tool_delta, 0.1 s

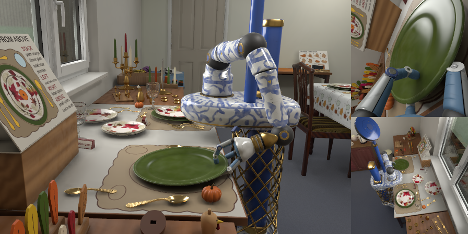R 132 413 1012, -93 38 2, 38 93 -1, 60, tips 0 15 127, 40 29 147, -40 28 147. Base. Camera 457, 0 25 97, 100 -2 0

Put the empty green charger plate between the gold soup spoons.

R500502501498500500485t500508491i498490500m502489500
